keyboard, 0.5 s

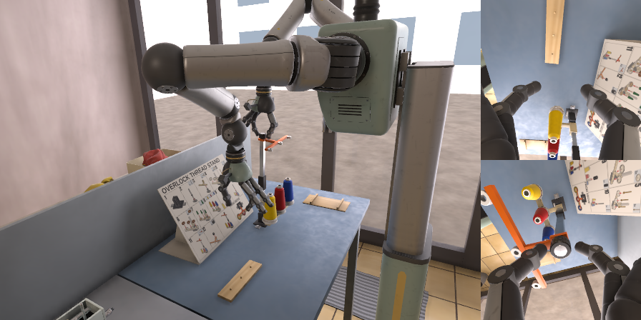R 72 303 1176, -4 100 3, -73 -5 68, 37, tips 0 -28 145, 23 102 129, 0 27 146, -23 102 129. L -28 455 887, 0 100 -1, -86 0 52, 54, tips 0 37 145, 23 -102 129, 0 -35 147, -23 -103 129. Base. Camera 701, -2 33 94, 100 5 0

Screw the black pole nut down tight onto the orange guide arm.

R> r1 w1 x8 thumb 0 5 0 middle 0 -4 0
